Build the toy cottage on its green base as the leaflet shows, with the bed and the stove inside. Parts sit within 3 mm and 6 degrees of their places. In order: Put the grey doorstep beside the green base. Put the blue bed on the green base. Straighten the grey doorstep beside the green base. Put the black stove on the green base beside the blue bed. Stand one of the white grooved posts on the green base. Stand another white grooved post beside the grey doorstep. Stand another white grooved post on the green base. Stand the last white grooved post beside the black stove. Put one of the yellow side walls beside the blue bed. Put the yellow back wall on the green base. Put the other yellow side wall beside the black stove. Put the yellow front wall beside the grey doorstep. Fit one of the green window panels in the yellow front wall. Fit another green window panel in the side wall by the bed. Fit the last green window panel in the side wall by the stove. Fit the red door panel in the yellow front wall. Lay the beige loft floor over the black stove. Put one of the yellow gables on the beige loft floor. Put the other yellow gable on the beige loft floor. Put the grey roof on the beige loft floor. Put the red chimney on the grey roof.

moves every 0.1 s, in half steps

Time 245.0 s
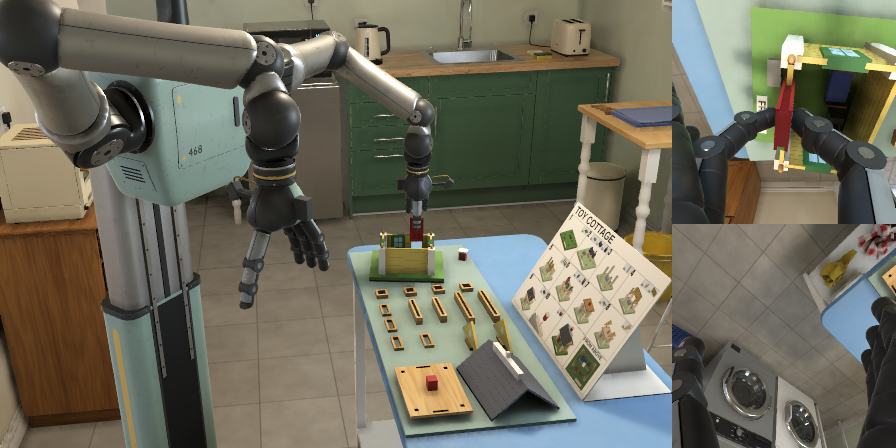C522 R476617489500600501557500582126t500425645i523574647m500574647r477574647e403528482 L549694717500600509489509401005t500513644i523413641m500490646r477421645e493577730

L498532500
L498534500
L498532498
L498528500
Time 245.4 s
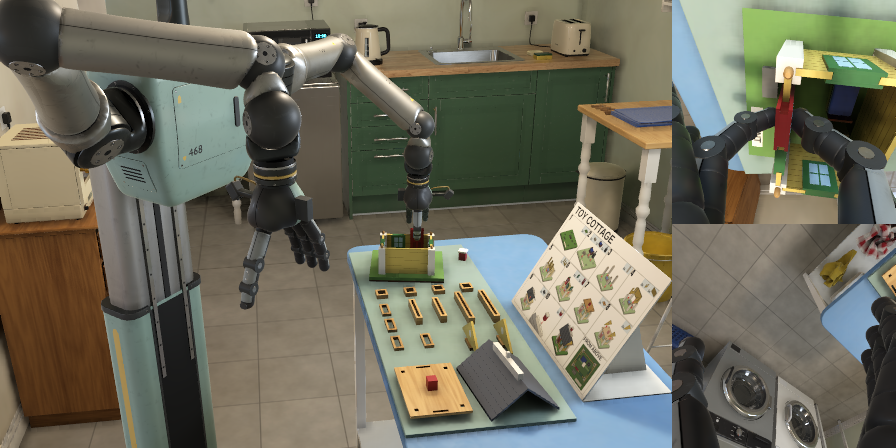C522 R476617489500600501557500582126t500425645i523574647m500574647r477574647e403528482 L550702717500600509490509401005t500513644i523413641m500490646r477421645e498578727

L496522499
L496516499
L496512499
hold
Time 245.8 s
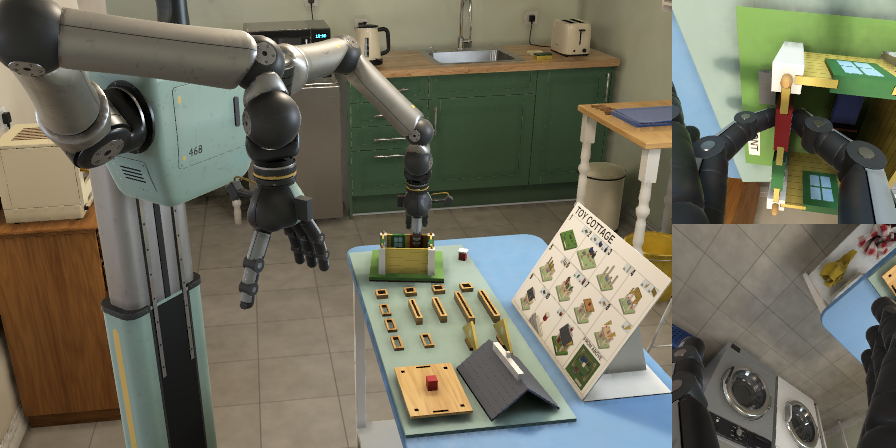C522 R476617489500600501557500582126t500425645i523574647m500574647r477574647e403528482 L549706717500600509489509401005t500513644i523413641m500490646r477421645e501579726

hold
hold
L498500500t500494498i500499500m500509497
Lt500499500m500501500
Lt500501500m500499500
